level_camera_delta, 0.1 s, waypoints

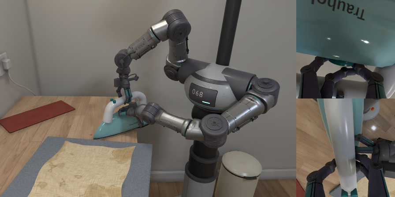R -79 419 869, 0 100 0, 69 0 -72, 22, tips 0 -17 95, 8 17 97, -8 17 97. L -84 461 864, -66 32 68, -68 15 -72, 11, tips 0 14 94, 8 -29 96, -8 13 85. Camera 1386, 2 42 91, 100 -5 0

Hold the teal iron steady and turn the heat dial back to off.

R498498500500501501486t500530480i500473486m500473487 L503502502500486500489t500470478i500539484m500501500
